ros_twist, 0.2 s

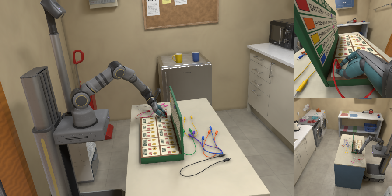R 539 103 53, 72 -25 -65, -35 -94 -2, 1, tips 16 31 104, 16 50 105, 6 38 52. Base. Camera 450 -1336 756, -1 93 -37, 100 -3 -9

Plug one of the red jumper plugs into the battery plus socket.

twist: {linear: {x: -0.004, y: 0.002, z: -0.008}, angular: {x: 0.00, y: 0.00, z: 0.00}}
gripper: {position: 0.000}
thumb: {thumb_x: 0.000, thumb_y: 0.000, thumb_z: 0.000}
index: {index_x: 0.000, index_y: 0.000, index_z: 0.000}
middle: {middle_x: 0.000, middle_y: 0.000, middle_z: 0.000}
cmd_vel: {linear: {x: 0.000, y: 0.000}, angular: {z: 0.00}}
